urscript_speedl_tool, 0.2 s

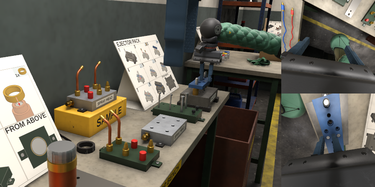R 292 286 1239, 0 100 0, -90 0 43, 24. L 55 51 382, 0 100 0, 27 0 96, 110. Camera 403, 1 28 96, 100 -4 0

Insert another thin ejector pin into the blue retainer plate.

speedl(in_tool([0.002, 0.000, -0.004, 0.00, 0.00, 0.00]), a=5) # right
rq_move(200) # right
speedl(in_tool([0.000, 0.000, 0.000, 0.00, 0.00, 0.00]), a=5) # left
rq_move(0) # left
